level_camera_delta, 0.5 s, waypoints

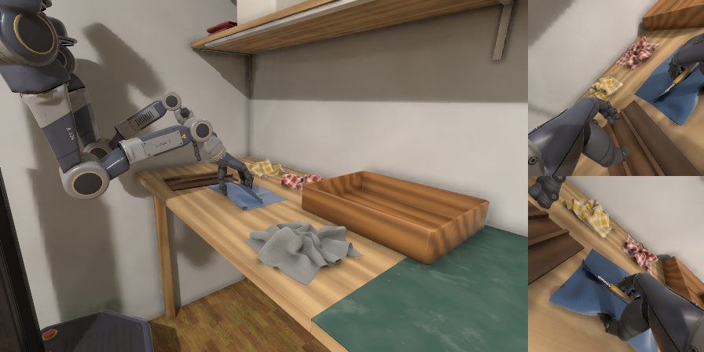R -101 293 883, 1 100 0, 82 -1 57, 48, tips 16 22 124, 21 86 126, 4 85 125, -13 86 122, -28 86 109. L -212 217 1052, 0 100 -1, -92 0 -40, 49, tips 15 -15 124, 23 -79 126, 6 -79 125, -10 -40 66, -21 -39 60. Base. Camera 1070, 0 27 96, 100 -1 0

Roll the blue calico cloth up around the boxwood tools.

R494501496500500500510t499488500i500497499m500499500r500495500l500496501 L500500500500500500501t500500500i500500500m500500500r500500499l500500500
